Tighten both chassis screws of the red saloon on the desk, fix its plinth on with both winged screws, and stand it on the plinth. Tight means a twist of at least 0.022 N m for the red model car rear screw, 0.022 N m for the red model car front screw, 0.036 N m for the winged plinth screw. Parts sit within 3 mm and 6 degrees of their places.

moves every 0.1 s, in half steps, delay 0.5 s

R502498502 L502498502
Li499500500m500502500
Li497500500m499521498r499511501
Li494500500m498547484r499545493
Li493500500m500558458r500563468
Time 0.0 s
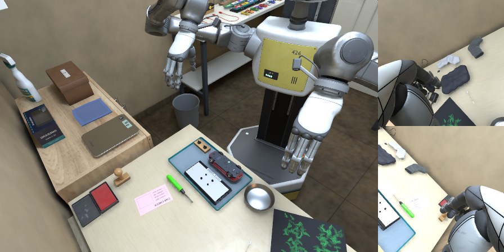C544 R485608428500600500443500418104t509490633i525612635m507613635r489613631e454590516 L554611343500600500557500582104t509510633i525388635m506387635r489387631e649600356

Lm501542454r501554444
Li497500500m502518467r502525450
hold
Lm500501493
Lm500500495r500499497
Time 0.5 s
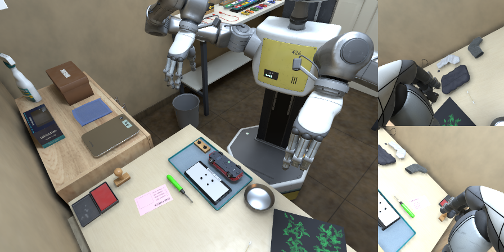C544 R485608428500600500443500418104t509490633i525612635m507613635r489613631e454590516 L554611343500600500557500582082t509510633i519388634m505435617r487432623e649600356

hold
Rr500489501
Rr499455493
Ri501500500r499437468
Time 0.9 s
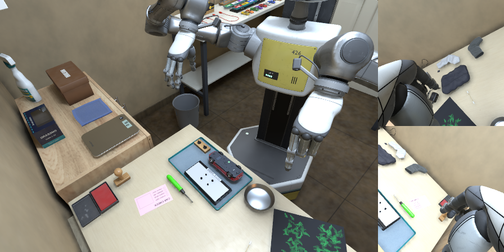C544 R485608428500600500443500418104t509490633i525612635m507613635r489613631e454590516 L554611343500600500557500582073t509510633i516388634m507453584r489457573e649600356

Rr500447443
Rr500476449
hold
Rr501500492
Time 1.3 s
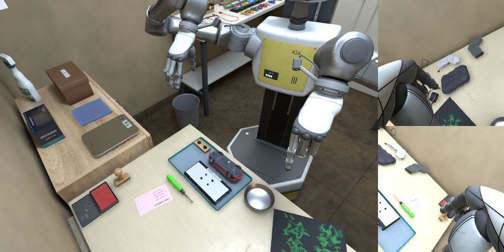C544 R485608428500600500443500418104t509490633i525612635m507613635r489606632e454590516 L554611343500600500557500582073t509510633i516388634m507453580r489456571e649600356

hold
hold
hold
R502496502t501505501i500496501m500497500 L502496502t501495501i500507501
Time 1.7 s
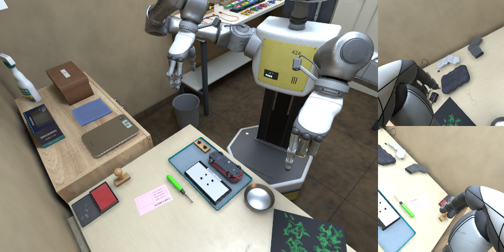C544 R485608428500600500443500418104t509490633i526612635m507613635r488544575e454590516 L554611343500600500557500582073t509510633i516388634m507453580r489456571e649600356

Rt501508501i500493501m500493500 Lt501492501i500511501
R502496502t502511500i500491500m500490500 L502496502t502489501i500512501
Rt502510500i500490500m500490500 Lt502490500i500510500
Rt502509500i500490499m500490500 Lt502491500i500510497
Rt502509500i500490500m500489500 Lt502491496i500511493
Rt502510500i500490500m500489500 Lt502490493i500510490
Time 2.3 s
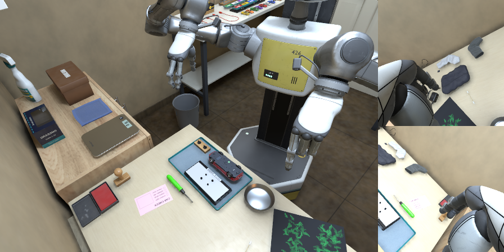C544 R485608428500600500443500418101t509493634i526610636m507611635r489543572e454590516 L554611343500600500557500582068t509507634i516392635m507453580r489456571e649600356

Rt502511500i500490500m500489500 Lt502490490i500510491
R502496502t502510500i500489500m500489500 L502496502t502490491i500509495
R503496504t500502500i500499500m500499500 L503496504t502490494i501510498
Rt500507499i500497499m500496499r500500498 Lt502492498i501506500
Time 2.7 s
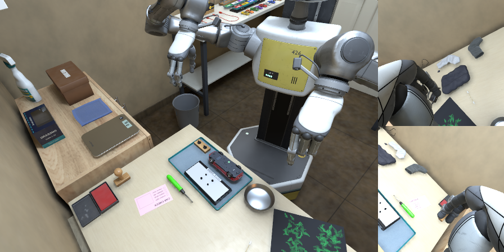C544 R485608428500600500443500418072t511507634i526595635m506596635r489543572e454590516 L554611343500600500557500582045t512493634i516410632m507453580r489456571e649600356

Rt500499500i500497500m500498500r501500500 Lt501494500i501505500
Rt500503500m500495500 Li501504500
Rt500504500i500497500m500498500r501500500 Lt500496500i500504500
Rt500501500i500499500r499500500
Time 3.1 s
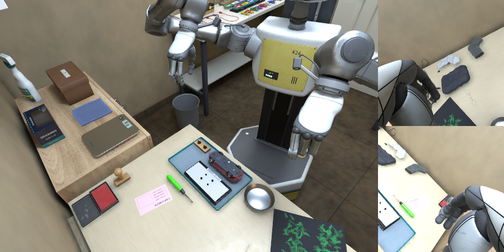C544 R485607428500600500443500418049t513518634i526583636m506584635r489543572e455590516 L554611343500600500557500582028t514481623i517421624m507453580r489456571e649600356

Rt500502500i500498500m500498500r499500500 Lt500499500
R502496502t500499500i500501500m501500500 L502496502t500495499i501506498m500500499r500500499
R502488502e499492496 L502490502t500497500i500501500m500499500r500501500e498494500
R502478502m500501500e499482496 L502478502t500496499i500503499m500500499r500500499e498482498
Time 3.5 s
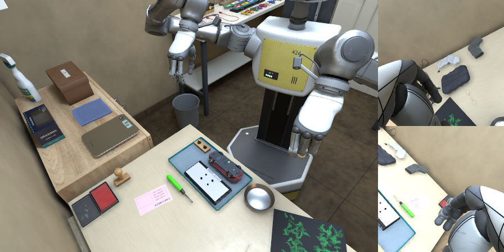C544 R485607428500600500443500418044t514521634i526580635m506581635r490543571e455590516 L554611343500600500557500582016t516473622i518428624m507453580r489456571e649600356

R502468502e499470496 L502468502t500500501i500497501m500500501r500500501e498470498
R502460502e499462496 L502460502t500501500i500498500e498462498
R502450502e499454496 L502450502t500501500e496456501
R502442502e501452494 L502442502e494450501
R502444502e501454494 L502444502e494452501
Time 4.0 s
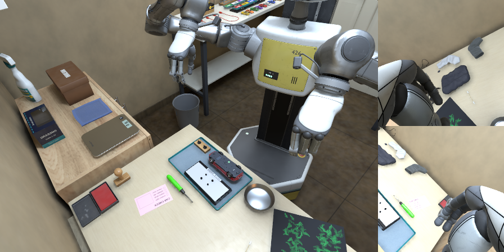C544 R485607428500600500443500418043t514521634i526580635m507580635r489543571e455589516 L554610343500600500557500582010t516469622i518432623m507453579r489456571e649599356

R502452502e499458496 L502452502e496458501
R502456502e499460496 L500456502e496460499
R502456502e499458496 L500454502e496458499
R502454502e499456496 L502452502e498456498
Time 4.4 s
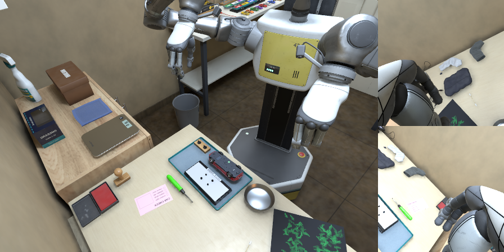C544 R485597428500600500443500418043t514521634i526581635m507581635r489543571e455579515 L554600343500600500557500582012t516469622i518429623m507453580r489456572e649588356

R502450502e499454496 L502450502e498454500
R502448502e499454496 L502450502e498454500
R502450502e499454496 L502450502e496456499
R502452502e499456496 L502452502e498456498
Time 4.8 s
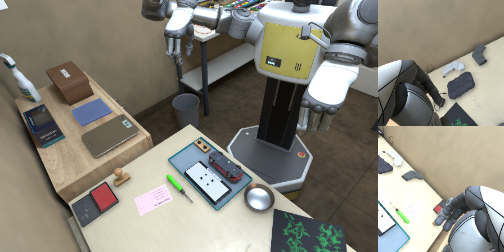C544 R485587428500600500443500418043t514521634i526581635m507581635r489543571e455569515 L554590343500600500557500582012t516469622i518429623m507453580r489456572e649579356

R502454502e500456498 L502454502e498456498
R502454502e500456498 L502456502e498458498
R502452502e499456496 L502452502e496458499
R502452502e499456496 L502452502e496456499
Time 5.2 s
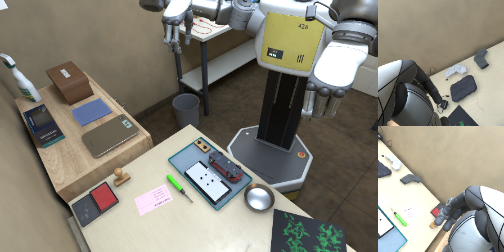C544 R485578428500600500443500418043t514521634i526581635m507581635r489543571e455562515 L554581343500600500557500582012t516469622i518429623m507453580r489456572e649571356

R502452502e499456496 L502450502e498454500
R502452502e499456496 L502452502e498456500
R502454502e499458496 L503454504e496458499
R502456502e500458498 L503458504e498460498
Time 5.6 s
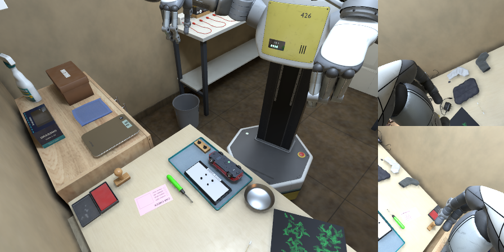C544 R485567428500600500443500418043t514521634i526581635m507581635r489543571e455550515 L554571343500600500557500582012t516469622i518429623m507453580r489456572e649560356

R502464502e498462498 L502464502e498464498
R502472502e498470498 L502472502e500470498
R502482502e498482500 L502482502
R500492502e500496498
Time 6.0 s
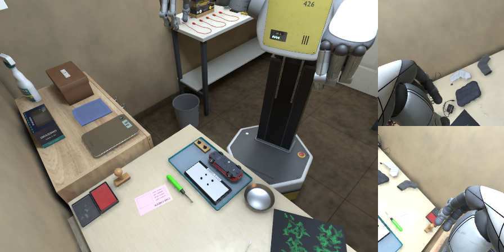C544 R485558428500600500443500418043t514521634i526581635m507581635r489543571e455540515 L554561343500600500557500582012t516469622i518429623m507453580r489456572e649550356

hold
hold
hold
hold
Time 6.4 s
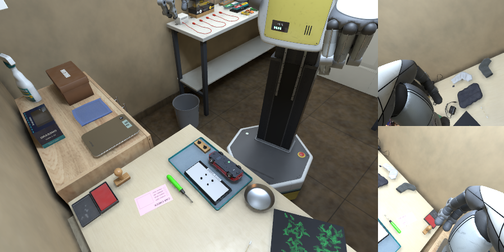C544 R485551428500600500443500418043t514521634i526581635m507581635r489543571e455533516 L554554343500600500557500582012t516469622i518429623m507453580r489456572e649543356

B501502497
B507509486
B515520468
B524530450
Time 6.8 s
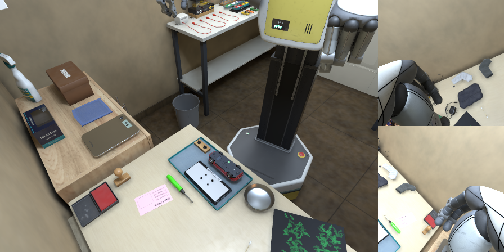C544 R485551428500600500443500418043t514521634i526581635m507581635r489543571e455533516 L554554343500600500557500582012t516469622i518429623m507453580r489456572e649543356

B529536440
B531539436
B529537439
B524531449
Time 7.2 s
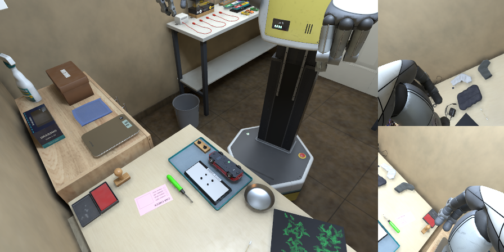C544 R483550431500600500439500421043t514521634i526581635m507581635r489543571e457533518 L549553343500600500561500579012t516469622i518429623m507453580r489456572e644543350

B516520466
B507509484
hold
hold
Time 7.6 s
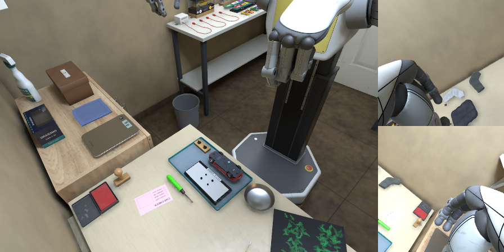C544 R477551432500600500426501432043t514521634i526581635m507581635r489543571e467534525 L526555334500600501574499568012t516469622i518429623m507453580r489456572e622543327

hold
hold
hold
hold
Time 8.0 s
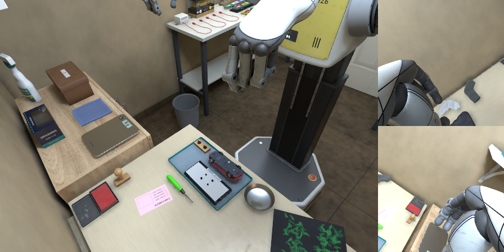C544 R475551435500600500422500437043t514521634i526581635m507581635r489543571e471533528 L518554334500600500578500563012t516469622i518429623m507453580r489456572e613543320

hold
hold
hold
R506502499500500498500
